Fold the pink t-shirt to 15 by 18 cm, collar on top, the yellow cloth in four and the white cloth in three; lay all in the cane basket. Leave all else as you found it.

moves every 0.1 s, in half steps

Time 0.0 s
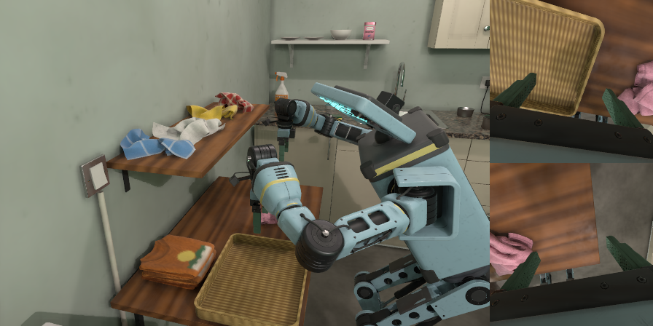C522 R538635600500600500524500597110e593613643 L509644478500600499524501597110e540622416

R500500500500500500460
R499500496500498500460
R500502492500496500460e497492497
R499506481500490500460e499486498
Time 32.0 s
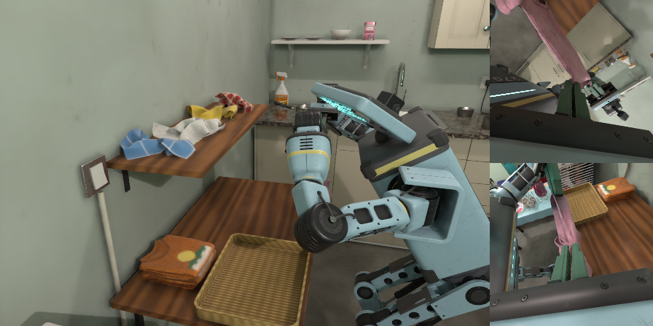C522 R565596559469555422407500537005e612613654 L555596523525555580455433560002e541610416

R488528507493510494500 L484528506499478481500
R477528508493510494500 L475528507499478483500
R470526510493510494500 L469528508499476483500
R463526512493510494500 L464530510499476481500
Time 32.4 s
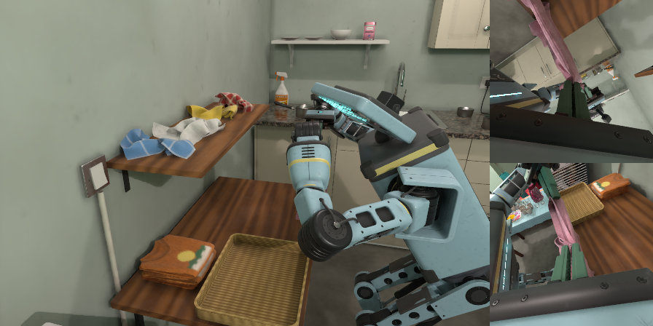C522 R560602560466553422410507543005e615617656 L551602524518553583437441551002e542613413

R459526513495512494500 L459528511501478482500
R457528512495512494500 L455528510501478484500
R457528511493510494500 L455530510499476483500
R459530511493510494500e504512501 L457530511499476481500
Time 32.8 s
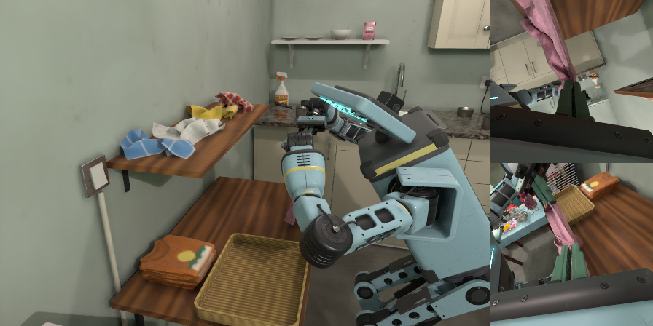C522 R551609563462551422414513550005e615621655 L542609527511551586422451539002e543616412

R459530511493512494500 L458532509501476484500
R459534511495514490500 L460534509501478484500
R459536511493516488500 L460536509501478482500
R459536511493518488500 L459538511501478482500
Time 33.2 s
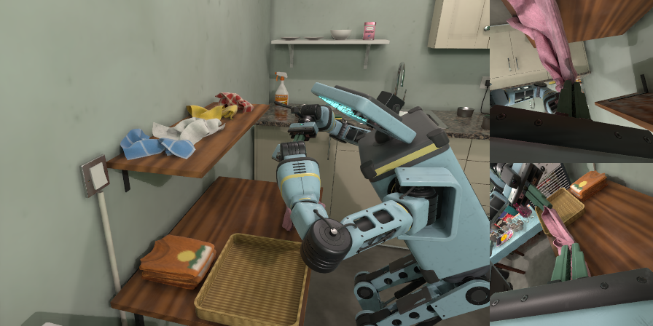C522 R542616565458550424421521557005e614624655 L533616529503549587411462524002e543619412

R457538511493518488500 L457538511501478482500e499506502
R457540512493516488500 L457538511501478482500
R455540512491516487500 L455540510501478484500
R455540512491518487500 L455542510499478483500
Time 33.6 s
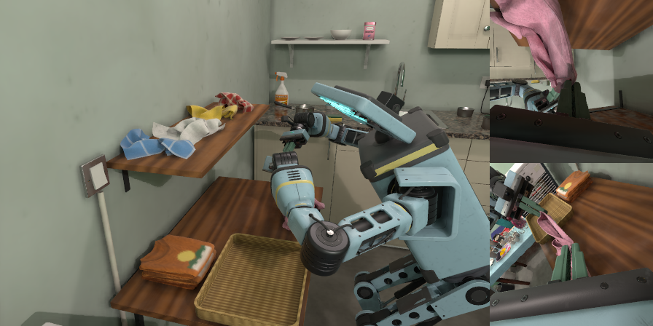C522 R533625568454549426431532565005e613627654 L523625532495549587404475509002e542621413

R455540512493518488500 L455542510499478481500
R457540511493516488500 L455542510501478482500
R455540510493516488500e488508492 L455542510501480484500
R457540512498516487500 L456540508499482483500
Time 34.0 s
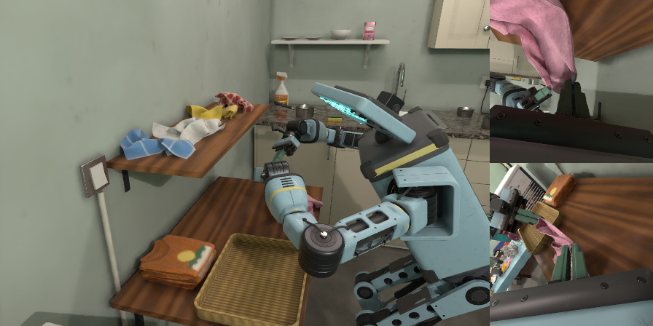C522 R523634570449550430443542571005e610631652 L514634534489550586401489493002e541624415

R459536511500514487500 L460540509496484484500e491500516
R469530508501508490500 L470532510495488488500e491456508
R477522508500506494500 L477520506496492491500e493424504
R481518507499506496500 L479516500498492493500e497430503
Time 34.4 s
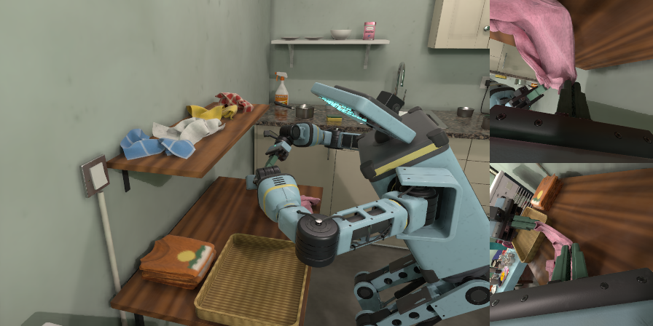C522 R516641573448554433451546574005e606632650 L507641537486553583401498485002e539617418

R482516505500506494500 L479518500498492493500e498452508
R477520506500506492500 L476520503496492491500e496458515
R467532507501508490500 L467532505496488486500e490464528
R460540509501510488500 L458538509494486484500e486470533
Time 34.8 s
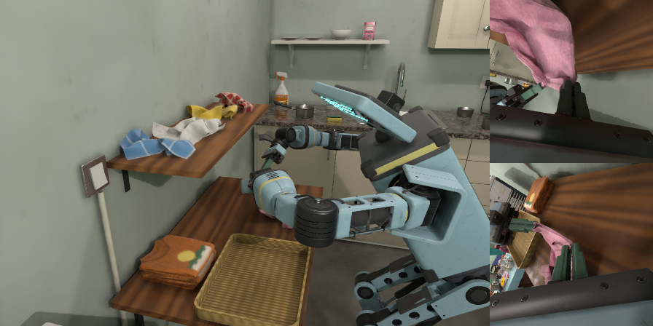C522 R510646574448556436458549577005e603633648 L501646537485556581403505478002e538607422

R457542511501512488500 L455542510494484484500e487484536
R457538511501512488500 L457540511494484486500e484488539
R458540509502512486500 L460540509494486486500e487496538
R459542511502512486500 L458542509491488487500e486506540
